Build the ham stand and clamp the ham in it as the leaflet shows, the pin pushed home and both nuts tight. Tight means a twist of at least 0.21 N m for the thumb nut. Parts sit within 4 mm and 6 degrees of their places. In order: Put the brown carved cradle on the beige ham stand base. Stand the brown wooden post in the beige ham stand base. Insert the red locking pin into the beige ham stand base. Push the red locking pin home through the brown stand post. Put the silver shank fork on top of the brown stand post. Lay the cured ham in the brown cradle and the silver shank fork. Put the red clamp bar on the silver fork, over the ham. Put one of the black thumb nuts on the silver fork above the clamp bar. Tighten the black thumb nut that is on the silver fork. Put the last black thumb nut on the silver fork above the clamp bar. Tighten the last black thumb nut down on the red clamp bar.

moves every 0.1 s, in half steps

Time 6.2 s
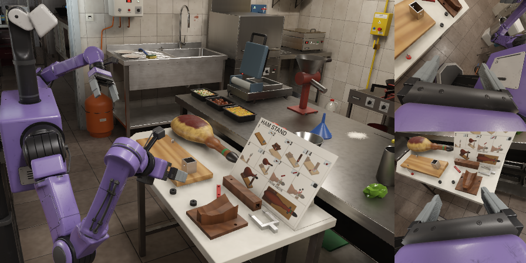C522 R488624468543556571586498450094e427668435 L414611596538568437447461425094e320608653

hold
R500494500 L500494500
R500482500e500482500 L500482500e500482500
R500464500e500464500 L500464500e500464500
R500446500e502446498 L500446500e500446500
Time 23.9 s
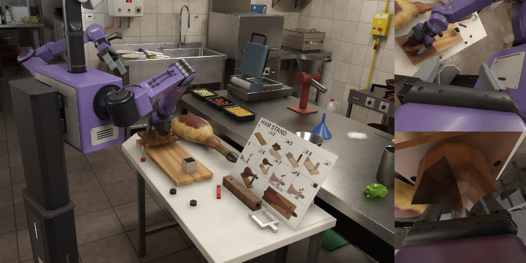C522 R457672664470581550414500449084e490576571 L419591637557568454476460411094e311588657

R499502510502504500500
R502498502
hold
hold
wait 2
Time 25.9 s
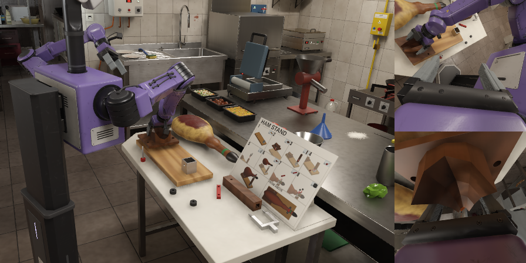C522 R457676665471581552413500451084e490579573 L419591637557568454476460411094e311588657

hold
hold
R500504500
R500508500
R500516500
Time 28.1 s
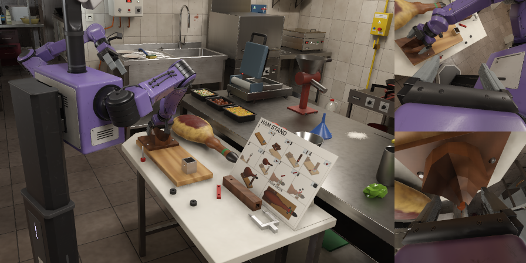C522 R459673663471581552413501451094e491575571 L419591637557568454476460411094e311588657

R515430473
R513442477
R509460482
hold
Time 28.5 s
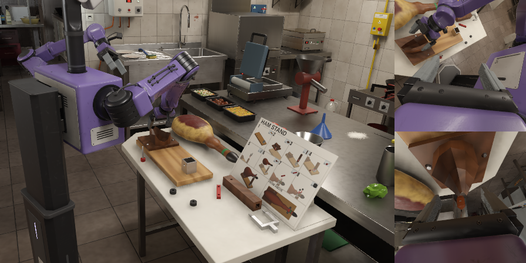C522 R461664659471581552413501451094e493567566 L419591637557568454476460411094e311588657

hold
hold
R500498500
hold
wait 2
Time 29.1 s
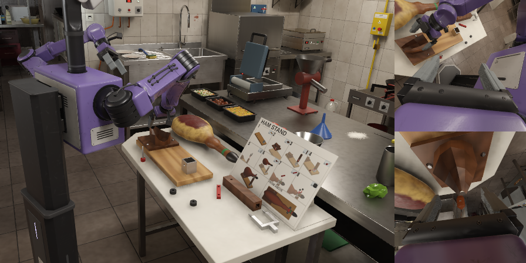C522 R461662658471581552413500451094e494567565 L419591637557568454476460411094e311588657

R515496485
R530492465502500500500
R555486437
R575482412504500502500
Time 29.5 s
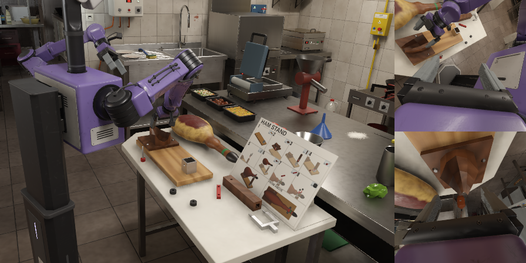C522 R466660653471580552413501451094e497565561 L419591637557568454476460411094e311588657

R589482396
R594482391504500502500
R594484389
R594488389504500502494
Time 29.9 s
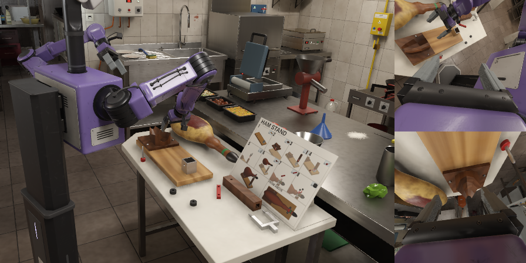C522 R479658638471579554413501452094e508564542 L419591637557568454476460411094e311588657

R594492389
R596496387504500504494e537528358
R596500387e527536357
R596502387502500504495e517542361
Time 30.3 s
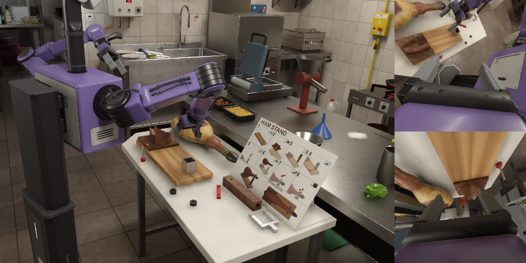C522 R494656620470577556412501452083e515568520 L419591637557568454476460411094e311588657

R596506387502500502500e507548364
R596510387502500502495e497550372
R596514389504500502500
R596518389504500502496
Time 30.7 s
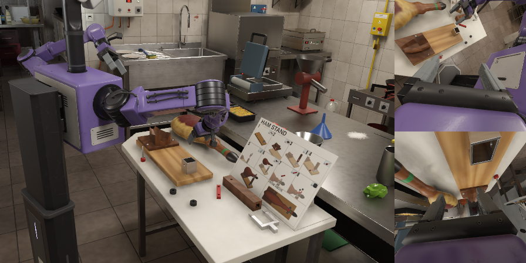C522 R511657601469576558412501452069e515575499 L419591637557568454476460411094e311588657

R596522389
R596524389502500502496
R596528389502500502500
R596530389502500502500
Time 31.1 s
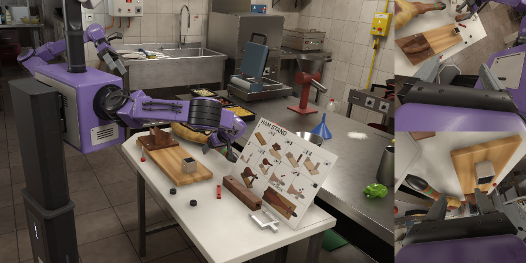C522 R526661584468574559412501452065e511584484 L419591637557568454476460411094e311588657

R596534389502500502500
R596536389502500502500
R594540389504502502500
R594542391
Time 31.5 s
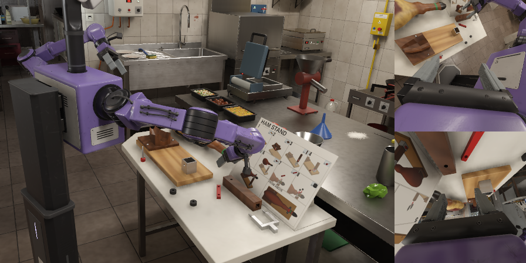C522 R541667567467572561412501452065e508590477 L419591637557568454476460411094e311588657

R592546391504502502500
R590546394502500502500
R579540410502500502500
R562530433
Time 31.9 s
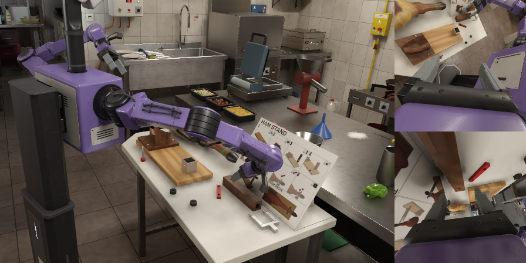C522 R555674550466571562412500453065e510591480 L419591637557568454476461411094e311588657

R538520460
R519510479
hold
hold
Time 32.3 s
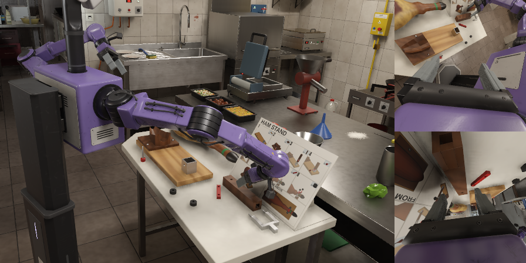C522 R558675547467571562412500453065e512591484 L419591637557568454476461411094e311588657

R500500500500500500500
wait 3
R498508504
R496518508
R493532514
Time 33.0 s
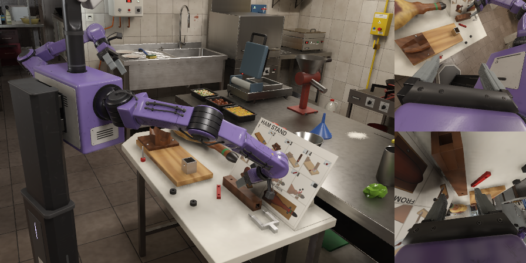C522 R558677547466571562412500452065e512591484 L419591637557568454476461411094e311588657

R491542518
R491546518
R491544518
R491536514
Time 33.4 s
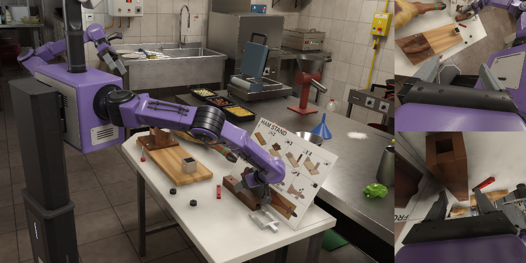C522 R556684550466571562412500452065e514593488 L419591637557568454476461411094e311588657

R493526512e503516510
Re498510500
hold
hold
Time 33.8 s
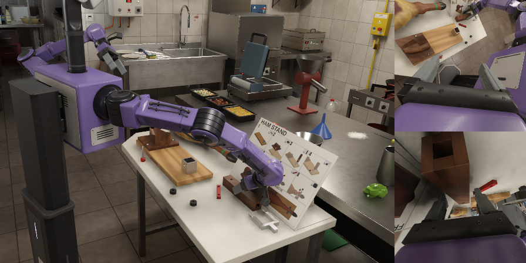C522 R556686551467571562412500453065e514595490 L419591637557568454476461411094e311588657

hold
R500500500
R500500500498500500460
R500500500498500500460
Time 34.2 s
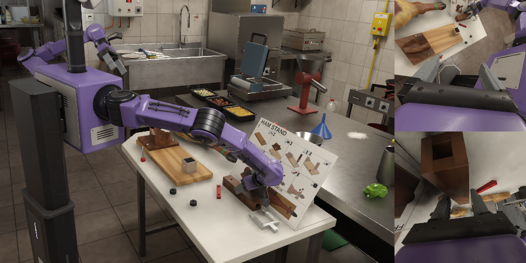C522 R556686551467571562412500453039e514595489 L419591637557568454476460411094e311588657

R500500500500500500460
R500500500500500500490
R500500500500500500490
R500500500500500500490
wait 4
R500488500
R498474500
R498448504498496496500
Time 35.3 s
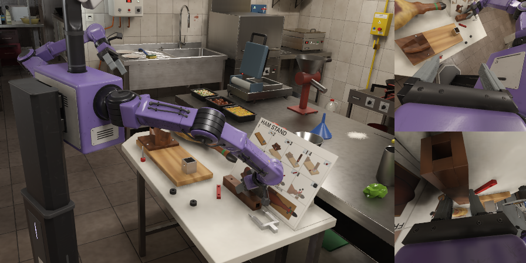C522 R556685551467571562412500453039e514594489 L419591637557568454476460411094e311588657

R493426510497492490500
R487408519493484480500
R478396531488476467500
R472388541484468457500
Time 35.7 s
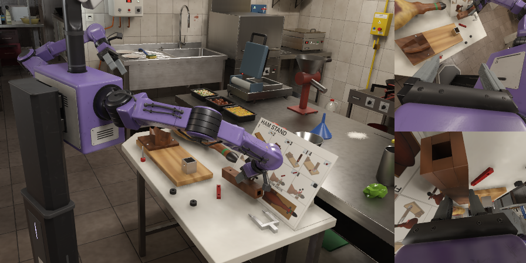C522 R555675553469575558414504448039e510590481 L419591637557568454476460411094e311588657

R469384548483464449500
R469382554481460441500
R467380558477456437500
R467382562475452433500
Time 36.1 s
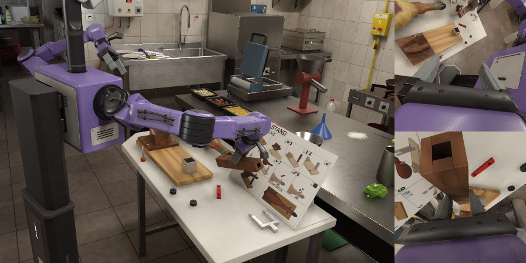C522 R549655561483589543433522429039e506590474 L419591637557568454476460411094e311588657

R467388562475452433500
R471408557479458441500
R478430545484468453500
R485458527489480471500
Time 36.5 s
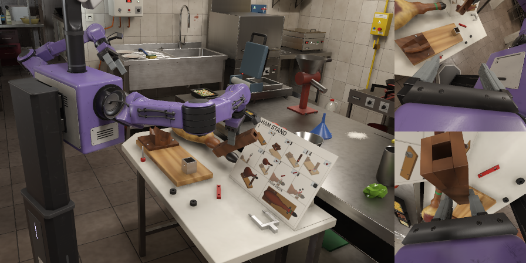C522 R544640571506595530461530413039e507583477 L419591637557568454476460411094e311588657

R493478514
hold
R500496502500498498500
hold
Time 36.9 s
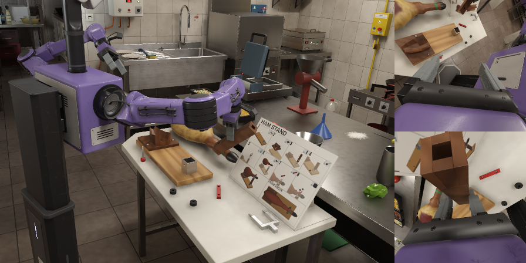C522 R544637572510595528466530411039e508580479 L419591637557568454476461411094e311588657

hold
B496500502
B485500508
B469500517
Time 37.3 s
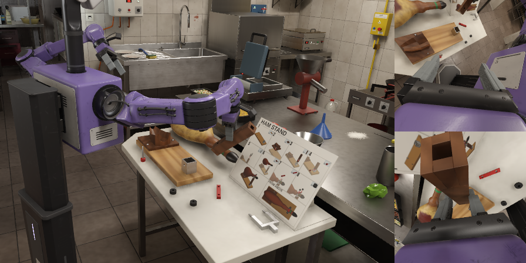C522 R543638572510596528467530410039e507580478 L418591636557568454476460411094e309588655

B455499526
R488490491502500498500 B446498531
B442498533
B443498530
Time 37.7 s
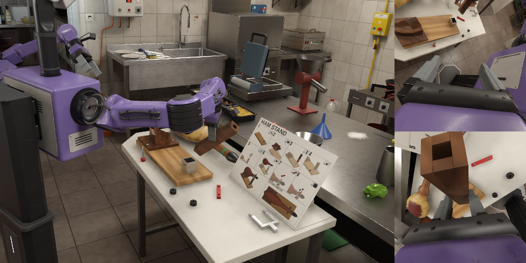C522 R525637569508595529475530408039e498580472 L395591621561568459484461410094e286588632

B450499526
B463499519
R504502502 B479500511
hold
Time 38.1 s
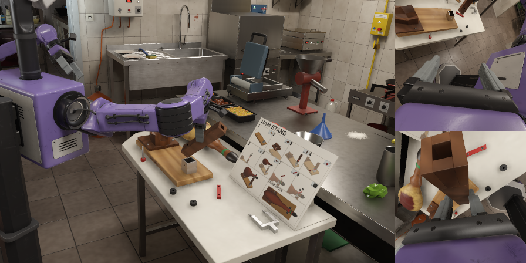C522 R512637564507595530481531407039e491581467 L379590608564568464489461409094e271588614

hold
hold
hold
hold
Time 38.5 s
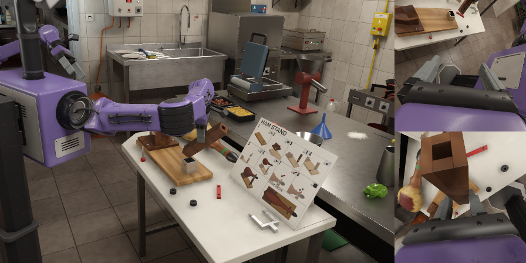C522 R513638565506595530480530407039e491581467 L381591610563568463489460409094e271588614

hold
R500498500
hold
hold
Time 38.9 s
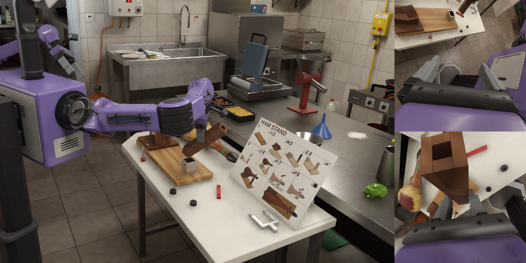C522 R513637565506595530480530407039e491581466 L380591610563568463489460409094e271588614

hold
hold
hold
hold
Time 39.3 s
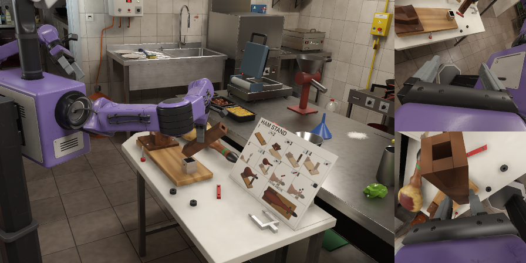C522 R513637565506595530481530407039e491581466 L380591610563568463489461409094e271588614

R493502510499492490500
R485506519495484478500
R472512535490472457500
R463514548487462441500
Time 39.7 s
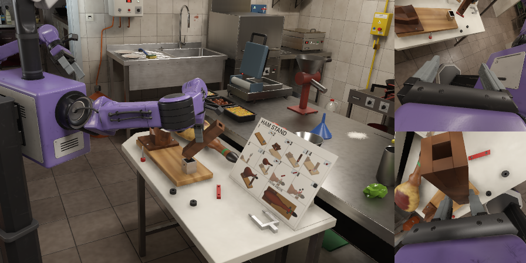C522 R511639568517595528493529405039e492578469 L381591610563568463489461409094e271588614

R457518560486452429500
R452518568486448425500
R448518569486446423500
R448516567486448427500
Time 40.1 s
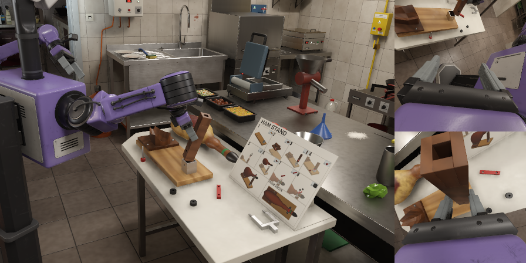C522 R504642578546584528529516406039e492566483 L380591610563568463489461409094e271588614

R455512558487454437500
R464508546490464451500
R476504529496478470500
hold
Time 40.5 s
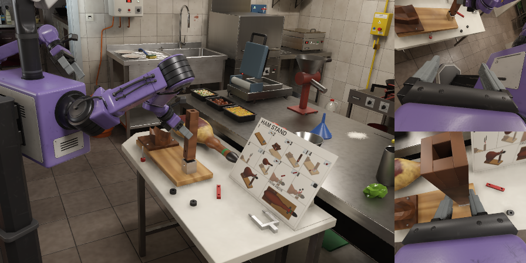C522 R498643585561572534548501412039e489559499 L380591610563568463489460409094e271588614

R496500504
hold
hold
hold
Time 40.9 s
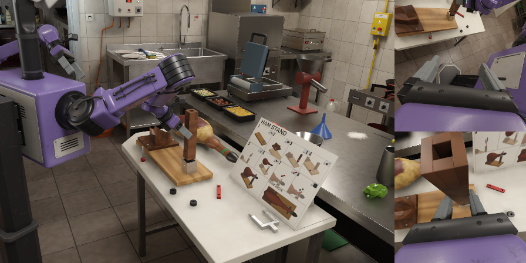C522 R498643585561571535549501413039e489558500 L380591610563568463489461409094e271588614

hold
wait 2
R500502498
R500504498500500498500
R500508498
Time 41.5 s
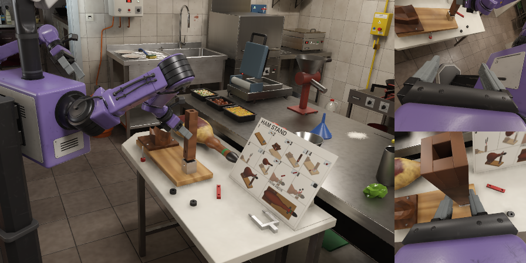C522 R498644585561571535549501413039e489558500 L380591610563568463489460409094e271588614

R498510498498498498500
R498514500
R498516500
R500514500
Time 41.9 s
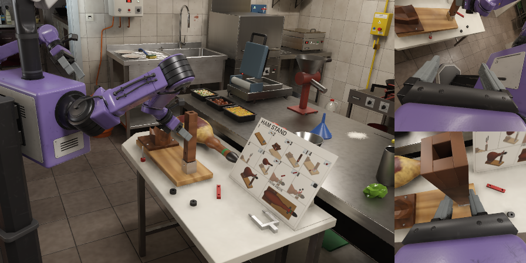C522 R498645585561571535550500413039e489559502 L380591610563568463489460409094e271588614

R500512498
hold
hold
hold
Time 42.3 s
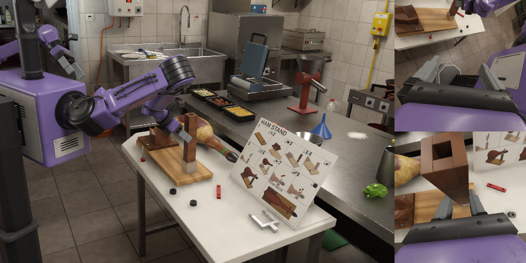C522 R498647585561571535550500413039e490560502 L380591610563568463489460409094e271588614

hold
R500508500
R500520500
R500538500
R498552500
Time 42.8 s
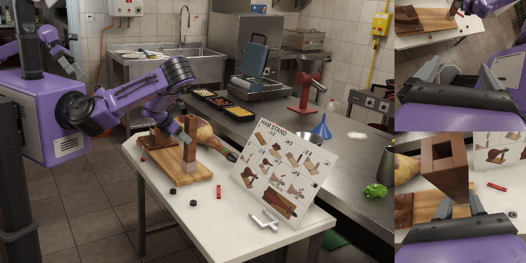C522 R498649585561571535550500413039e490561504 L380591610563568463489461409094e271588614

R500554500
R498550500
R498538498
R498524498
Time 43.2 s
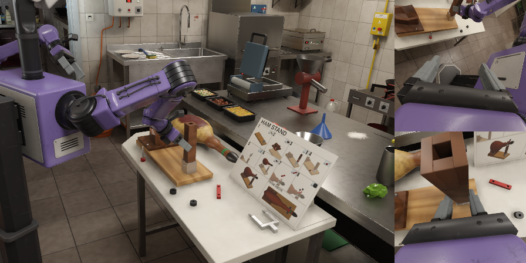C522 R498658585561571535550500413039e491565508 L380591610563568463489460409094e271588614

R500512498
hold
hold
hold
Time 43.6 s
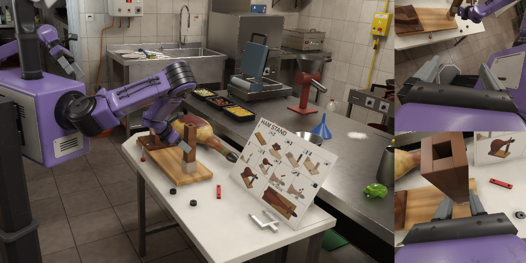C522 R498659585562570535550500413039e491566509 L380591610563568463489461409094e271588614

R500506500500500502523
hold
hold
hold
